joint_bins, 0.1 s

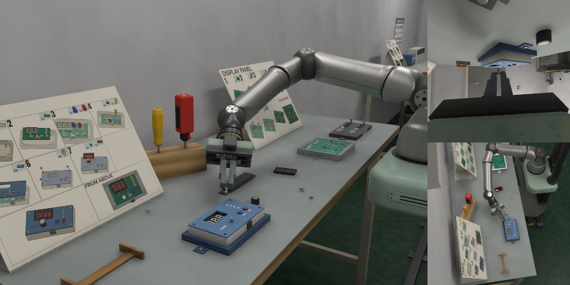R joints 15 79 71 102 -12 33 89, 384 444 70, -44 77 -46, -85 -53 -8, 8. Torso joints 486. Base. Camera -91 1180 422, 55 -79 -28, -82 -57 0

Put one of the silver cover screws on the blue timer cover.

128 131 128 127 130 129 128 0 128 128 128 128
